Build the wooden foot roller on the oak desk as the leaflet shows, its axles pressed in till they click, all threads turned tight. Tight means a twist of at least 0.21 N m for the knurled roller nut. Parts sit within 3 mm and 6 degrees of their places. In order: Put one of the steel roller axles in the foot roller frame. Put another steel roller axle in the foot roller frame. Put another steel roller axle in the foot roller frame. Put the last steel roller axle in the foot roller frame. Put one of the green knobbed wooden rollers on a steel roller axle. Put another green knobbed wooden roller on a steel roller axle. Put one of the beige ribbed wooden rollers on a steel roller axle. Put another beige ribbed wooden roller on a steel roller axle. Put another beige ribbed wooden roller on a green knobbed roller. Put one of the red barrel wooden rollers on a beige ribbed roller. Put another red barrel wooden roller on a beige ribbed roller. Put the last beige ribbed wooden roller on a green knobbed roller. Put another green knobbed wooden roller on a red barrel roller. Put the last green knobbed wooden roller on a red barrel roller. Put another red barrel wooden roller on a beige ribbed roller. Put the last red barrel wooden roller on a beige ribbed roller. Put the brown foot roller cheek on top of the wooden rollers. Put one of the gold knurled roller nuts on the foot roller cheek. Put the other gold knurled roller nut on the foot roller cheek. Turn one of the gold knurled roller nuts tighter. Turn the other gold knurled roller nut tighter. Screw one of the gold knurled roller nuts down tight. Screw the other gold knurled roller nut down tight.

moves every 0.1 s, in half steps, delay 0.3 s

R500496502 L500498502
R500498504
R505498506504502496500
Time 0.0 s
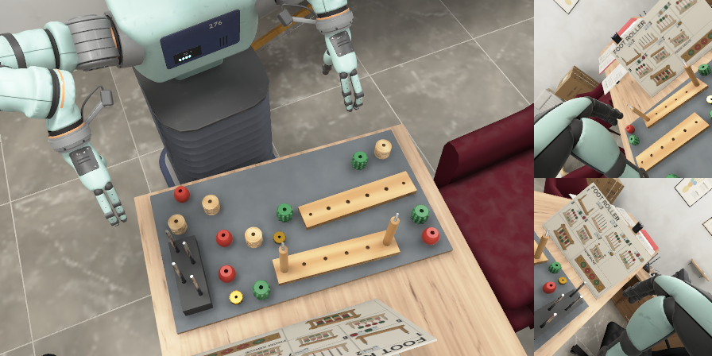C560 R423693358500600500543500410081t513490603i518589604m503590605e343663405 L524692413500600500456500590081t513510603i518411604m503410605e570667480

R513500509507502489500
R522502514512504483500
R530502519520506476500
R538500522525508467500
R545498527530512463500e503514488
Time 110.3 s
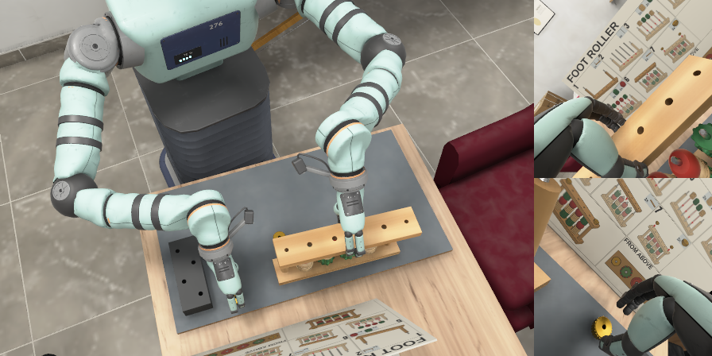C560 R470756335500600500525500403040t513513604i518566605m504566605e391721376 L525722350500600500476500597050t511491604i518429605m504428605e548698439

hold
hold
hold
L496496517500498500500
L493498531500498498500
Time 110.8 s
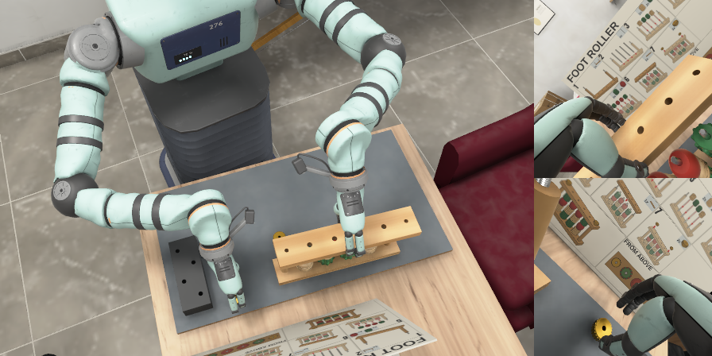C560 R471756335500600500525500403040t513513604i518566605m504566605e392721376 L525722350500600500476500597050t512491605i518429605m504428605e548698439

R500496504 L492500537
L491502533500498500500
L496506521500498500500
L497510508
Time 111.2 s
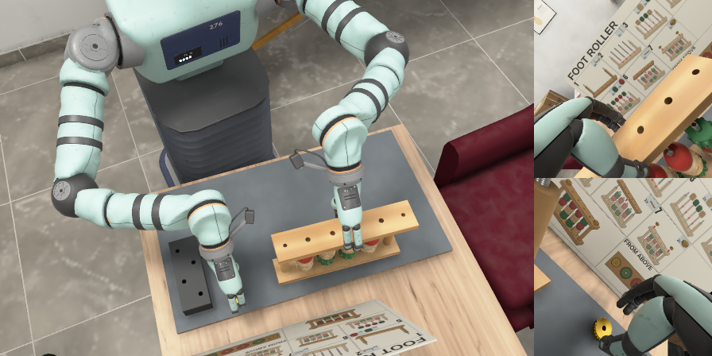C560 R471756335500600500525500403040t513513604i518566605m504566605e392721376 L524722354501600500475500597050t512491605i518429605m504428605e550698440

L498512504
L500512502
L500506502
hold
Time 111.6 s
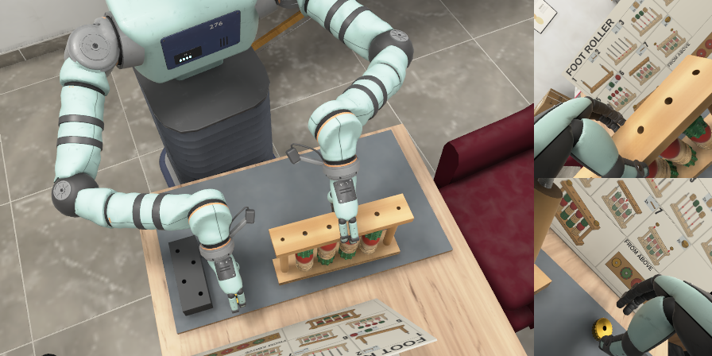C560 R471756335500600500525500403040t513513604i518566605m504566605e392721376 L523725357501600500474501597050t512491605i518429605m504428605e553700443

hold
R498516504 L498502504t502474495i500517498
R498534504t500503500i500497500m500498500 L498510504t502476496i500516499m500510499
R500534504t500508500i500492500m500492500 L500512502t502478497i500514499m500509499
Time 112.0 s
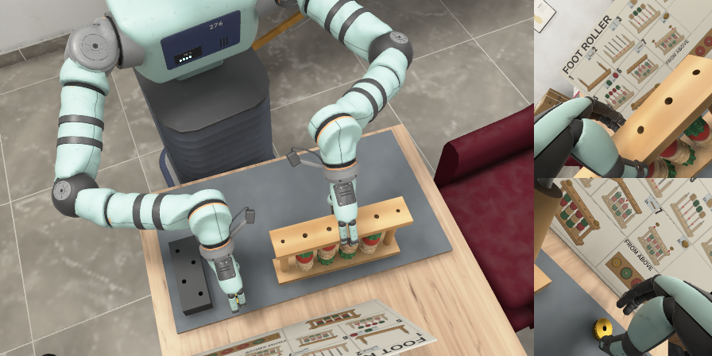C560 R471756335500600500525500403040t513513604i518566605m504566605e392721376 L523727357501600500474500597050t512491605i518429605m504428605e553701443

R500526502t500512500i500488500m500488500 L500514502t501484498i500511499m500507499
R500514502500502498500t500509500i500491500m500491500 L500514502t500494500i500504500m500502500
Rt500503499i500498499m500501499 L498510502500502500500t499500500i500499500m500499500
R498500502500500500500t501509497i499497498m500500499 L498504504t500501500
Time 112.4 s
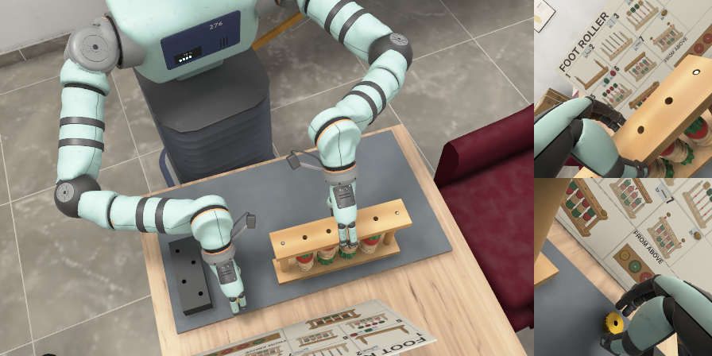C560 R471763335500600500525500403030t513518605i518561605m504561605e392724377 L523730357501600500474500597051t512492605i518429606m504428606e553702443

R498500502t501516495i499493497m500497498 Lt500501500i500498500m500498500
Rt501509498i499496499m500497499 L500496502t500502500i500498500m500498500
Rt501509498i500494499m500495499 Lt500506500i500494500m500494500
Lt500507500i500493500m500494500
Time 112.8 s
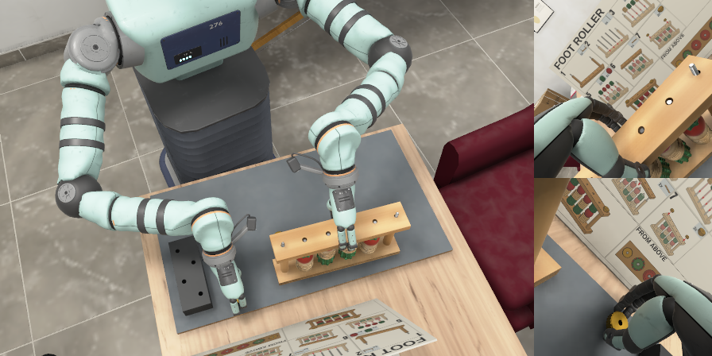C560 R471764335500600500524500403022t513523604i518556605m504559605e392725378 L523732357501600500475500597055t512494605i518427605m504427606e553704443

R505484506500502500500t500508498i500495499m500496499 L498486504i499497500m500497500
R513464509500506500500t500507498 L497468506t501502500
R524440516500508500500t500506499i500497499 L494460517500496500500
R535418523500512500500m500497499 L487462533500492500500
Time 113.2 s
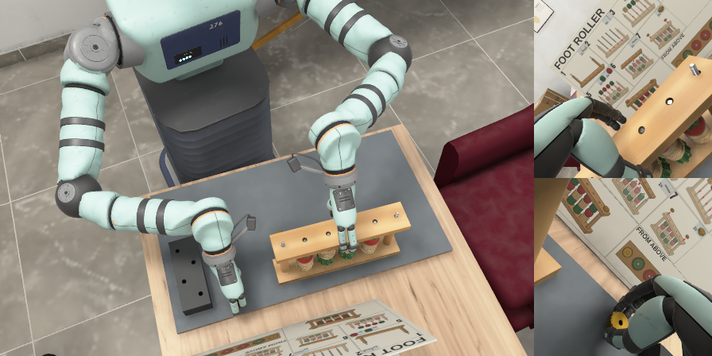C560 R471764336500600500524500403022t513523604i518556605m503558605e392725378 L523732357501600500475500597067t512500605i518420606m504421606e553704444

R539408524500516500500 L477472553500490500500t500499500
R541406524500516500500t500508498i499495499m501496499 L469482572500486500500
R541404524500514500500t500509498 L464488582500484502500
R539404524500514500500 L463490586502484502500
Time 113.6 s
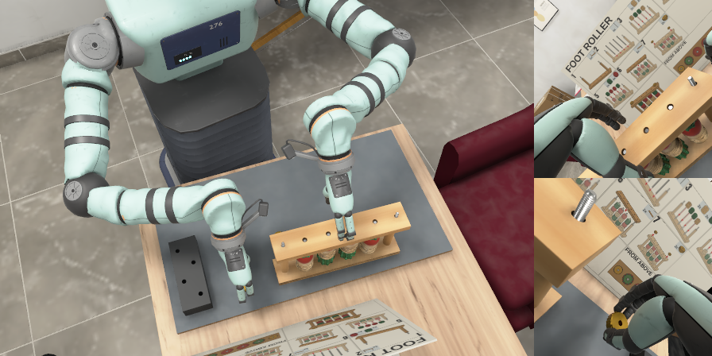C560 R477750339501600500516500401022t513522604i518556605m503558605e398721376 L521725362501600500471501596067t513501605i517421606m504421606e554700444

R543410528500518500500 L463490584502482500500
R549420531500520500500 L464492582502482502500
R547438531498518500500 L469492570502486502500
R541458526498516500500 L477492553502490500500
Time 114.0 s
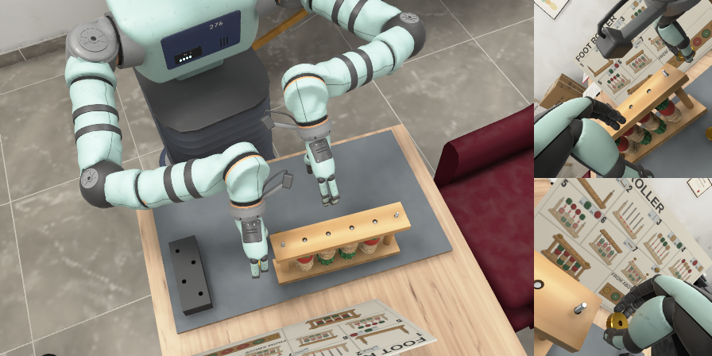C560 R486730344501600501504501400022t513522604i518555605m504558605e411709375 L513723379501600499460501592066t513500605i517421606m504421606e559694449

R526476517500510500500 L485494532
R509490507500504500500
hold
hold
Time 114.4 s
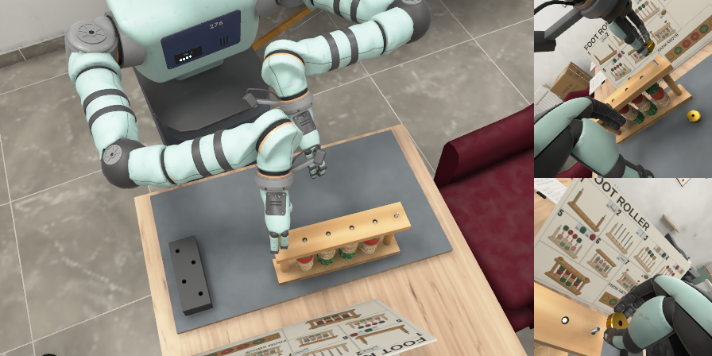C560 R496719350500600500491500400022t513522604i518555605m504558605e425697378 L507721393501600499451501587066t513500605i517421606m504421606e560685451

hold
R496496504
R498500504
R500512504500500502500
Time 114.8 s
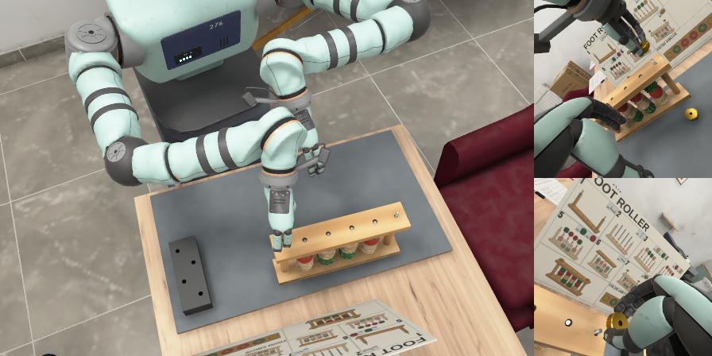C560 R497718350500600500490500400022t513522604i518555605m504558605e427695378 L507722393500600500451500587066t513500605i517421606m504421606e560684451

R502522504500500504500
R500520504500500504500
R498516504
R498514504
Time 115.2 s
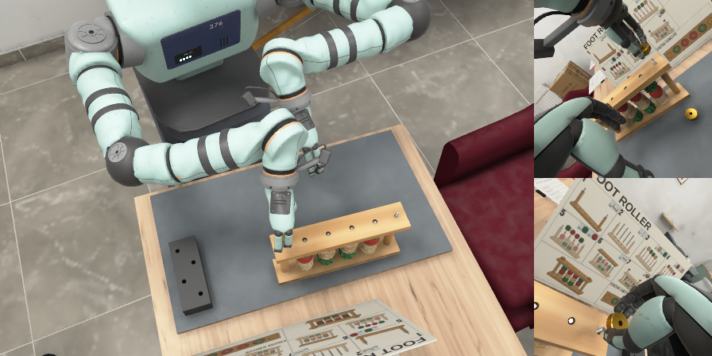C560 R497721350499600500490500400022t513522604i518555605m504558605e427696378 L507721393500600500451500587066t513500605i517421606m504421606e560684451

R498512502
R496506502t500505499i500498500
Rm500497499
Rt500506498i500497499
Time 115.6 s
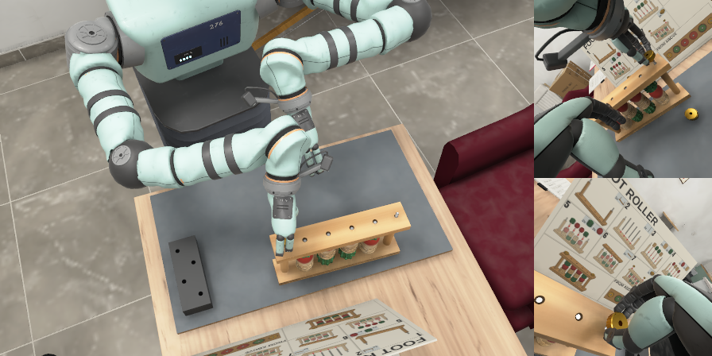C560 R497725350498600500490500400022t513522604i518555605m504558605e428699379 L507721393500600500451500587066t513500605i517421606m504421606e560684451

Rt500508498i500496499m500496499
R498498502i500496499
R498486502
R496474502
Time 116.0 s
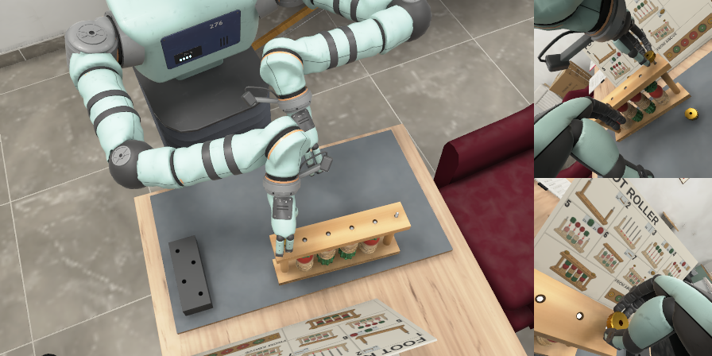C560 R497725350498600500490500400022t513522604i518556605m504558605e427699379 L507721393500600500451500587066t513500605i517421606m504421606e560684451

R496468502502500498500t500507499i499497500
R496472500504500498500t500505499i500498500
R494476501504500498500
R494480501502502498500m500497499
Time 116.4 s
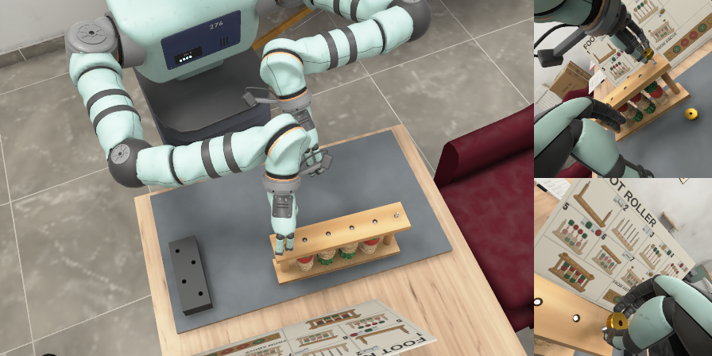C560 R497722350498600501490500400022t512522604i518556605m504558605e428697379 L507722393500600500451500587066t513500605i517421606m504421606e560684451

R496486500t500507499i499497499
Rt500508498i499496499m500496499
Rt500509498
hold
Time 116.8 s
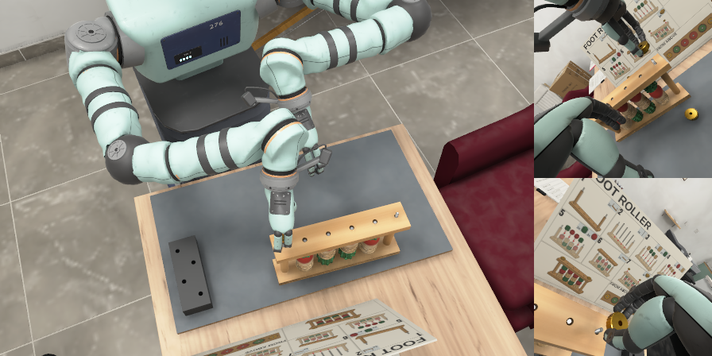C560 R497718350500600503489503401022t512522604i518556605m503558605e427694378 L507721393500600500451500587066t513500605i517421606m504421606e560684451

hold
hold
R496498502
R494498503
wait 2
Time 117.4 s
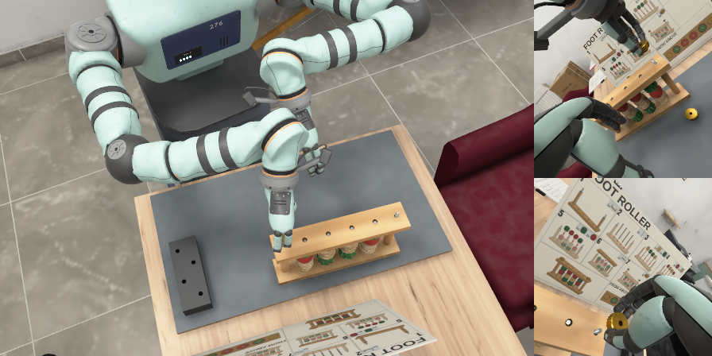C560 R497718350500600503489503401022t512523604i518556605m503558605e427694379 L507721393500600500451500587066t513500605i517421606m504421606e560684451

R498498504
R503510506496500500500
R505522508494500501500
R503522506496500500500
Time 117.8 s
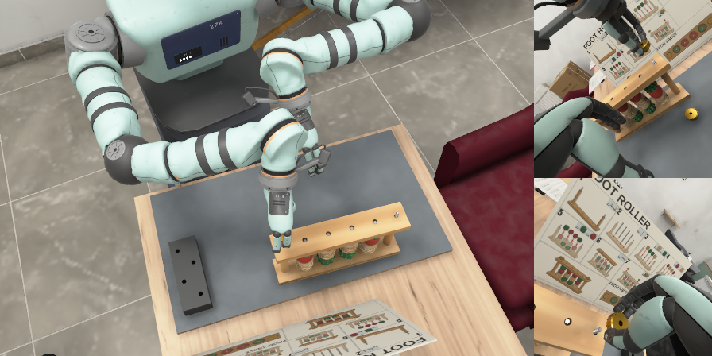C560 R496718350500600503489503401022t512523604i518556605m503558605e427694378 L507721393500600500451500587066t513500605i517421606m504421606e560684451

R500518504
R498516502
R496512502
R496506504t501507499
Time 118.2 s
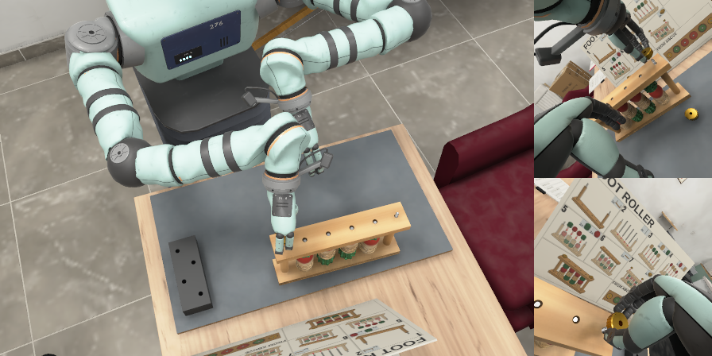C560 R498723350499600500489500401022t512523604i518556605m503558605e427697379 L507722393500600500451500587066t513500605i517421606m504421606e560684451

Rt501505499i500497499
Rt500506499
Rt500508498i500496499
R498498502
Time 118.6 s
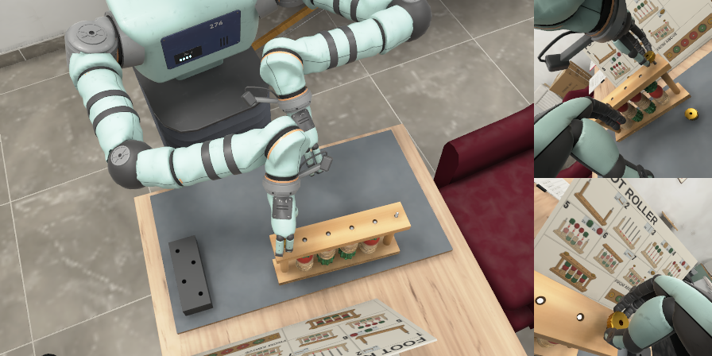C560 R497725350499600500489499401022t512523604i518556605m503558605e427699378 L507721393500600500451500587066t513500605i517421606m504421606e560684451

R498486502
R496474502
R494468501502500496500t500505499i499498499
R494470501503500494500
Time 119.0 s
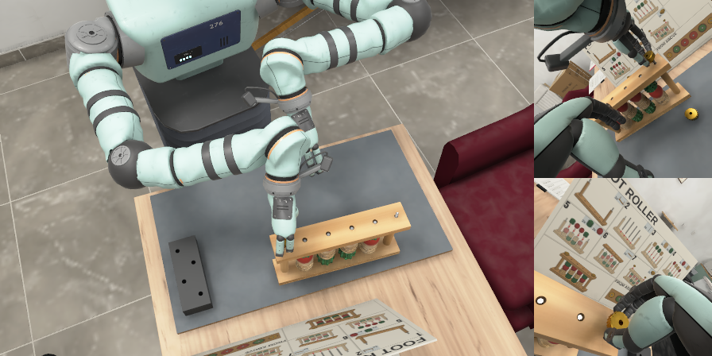C560 R498725350499600500489500401022t513523604i518556605m503558605e427699379 L507722393500600500451500587066t513500605i517421606m504421606e560684451

R494472501503498492500
R494476501503498492500
R494484503504500496500t500506499i500497500
R496492502t500508498i500496499
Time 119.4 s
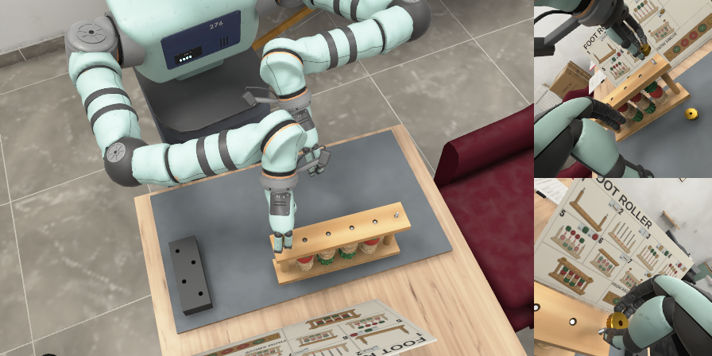C560 R497720350502600502490502401022t512522604i518556605m503558605e426696378 L507721393500600500451500587066t513500605i517421606m504421606e560684451

Ri500495499
Ri500496499
R498500504
R500512504498500504500t500508498
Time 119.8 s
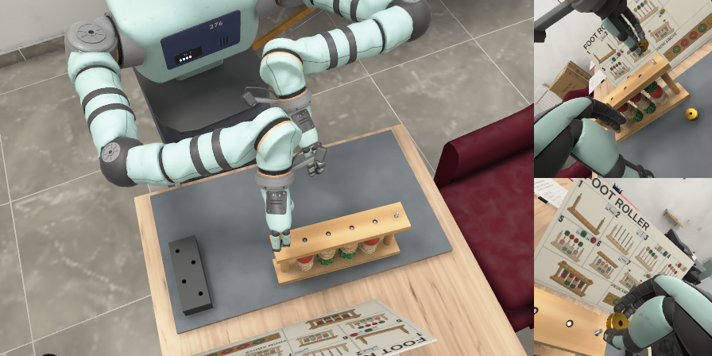C560 R497717350505600503490504401022t512522604i518555605m503558605e425695378 L507721393500600500451500587066t513500605i517421606m504421606e560684451

R502526504499500508500
R502526504e513526507
R500522504
R498516502
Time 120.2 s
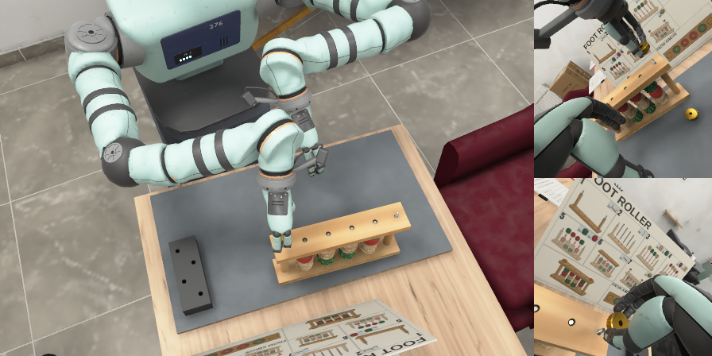C560 R497720350503600503490503401022t512522604i518555605m503558605e426695378 L507721393500600500451500587066t513500605i517421606m504421606e560684451

R496514502t500507499i499497500
R496506502t500505499i499498500
Rt500506499
R498502502t500507498i500497499
